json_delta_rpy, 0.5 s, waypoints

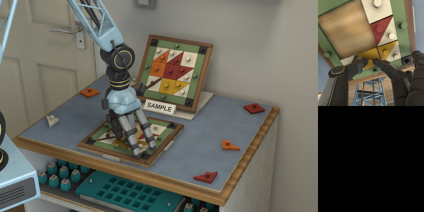R 523 73 54, 1 0 -100, 10 -100 0, 12, tips 0 -20 176, 30 108 169, 0 15 178, -30 108 169. Base. Camera -130 -1101 864, 49 73 -47, 82 -57 -2

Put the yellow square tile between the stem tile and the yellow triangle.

{"arm": {"position": {"x": 0.2, "y": -0.2, "z": -0.9}, "rotation": {"roll": -0.1, "pitch": 0.0, "yaw": 0.0}, "grip": 0.16, "thumb": {"thumb_x": 0.0, "thumb_y": -6.8, "thumb_z": -0.3}, "index": {"index_x": 0.0, "index_y": -0.1, "index_z": 0.1}, "middle": {"middle_x": 0.0, "middle_y": 5.6, "middle_z": -0.1}, "ring": {"ring_x": 0.0, "ring_y": 0.1, "ring_z": -0.1}}, "base": {"forward": 0.1, "left": 0.0, "turn_left": 0.0}}
